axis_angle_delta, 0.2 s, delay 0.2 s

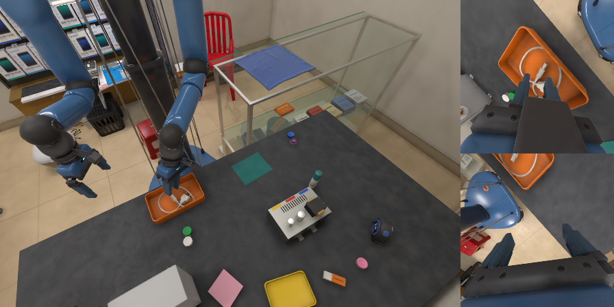R 403 -217 186, 6 6 -100, 93 -35 3, 94. L 444 -17 72, 22 -29 -93, -64 68 -36, 30. Base. Camera 866 99 757, -58 16 -80, 32 95 -4

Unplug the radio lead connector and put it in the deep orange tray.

right position: 0.0 0.0 0.0
left position: -1.3 3.2 7.7; rotation: 0.29 0.94 0.16 0.2; gripper: 6.8
base: 0.0 0.0 0.0
